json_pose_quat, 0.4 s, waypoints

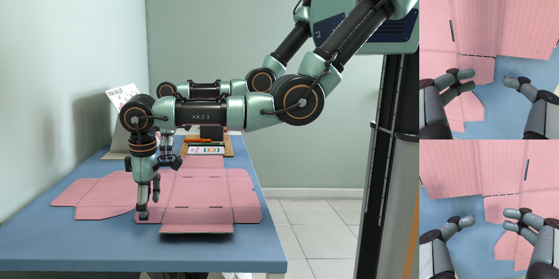R 585 -176 36, 0 15 -99, -1 99 15, 43, tips 0 -31 130, 12 29 130, -12 29 130. L 581 198 36, 0 -14 -99, 0 99 -14, 43, tips 0 31 129, 12 -30 130, -12 -30 130. Base. Camera 434 872 373, 1 -97 -24, -100 -1 0
{"right": {"position": [0.585, -0.176, 0.036], "rotation": [0.000, 0.006, -0.997, -0.073], "gripper": 0.043, "thumb": [0.000, -0.031, 0.130], "index": [0.012, 0.029, 0.130], "middle": [-0.012, 0.029, 0.130]}, "left": {"position": [0.581, 0.198, 0.036], "rotation": [0.002, 0.002, -0.997, 0.071], "gripper": 0.043, "thumb": [0.000, 0.031, 0.129], "index": [0.012, -0.030, 0.130], "middle": [-0.012, -0.030, 0.130]}, "base": [0.000, 0.000, 0.000]}

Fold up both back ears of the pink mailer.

{"right": {"position": [0.586, -0.160, 0.000], "rotation": [-0.002, 0.005, -0.998, -0.070], "thumb": [0.000, -0.030, 0.129], "index": [0.012, 0.030, 0.130], "middle": [-0.012, 0.030, 0.130]}, "left": {"position": [0.583, 0.178, 0.000], "rotation": [0.001, 0.002, -0.998, 0.069]}}
